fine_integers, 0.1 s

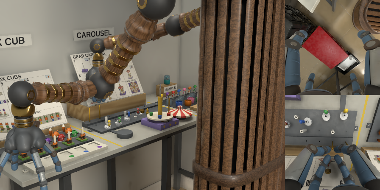R 796 -7 935, 0 0 -100, 64 77 0, 22, tips 0 -21 179, 21 -1 178, 0 21 179, -21 0 179. L 249 654 900, 0 0 -100, 0 -100 0, 195, tips 0 110 179, 110 0 179, 0 -110 179, -110 0 179. Base. Camera -886 1140 1487, 73 -63 -25, -65 -76 0
79641,-696,93532,10658,29545,-79,2229,0,-2100,17853,2087,-50,17844,20,2089,17868,-2097,11,17872,24908,65388,89973,31414,0,-33,19540,0,10972,17884,10980,1,17880,-1,-10981,17880,-10984,1,17878,0,0,0

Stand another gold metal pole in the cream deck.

79571,-673,91727,10518,29573,30,2240,0,-2042,17797,2099,-50,17842,22,2047,17817,-2153,10,17824,24905,65357,89994,31431,-1,-28,19540,0,10972,17884,10980,1,17880,-1,-10981,17880,-10984,1,17878,-9,0,-2
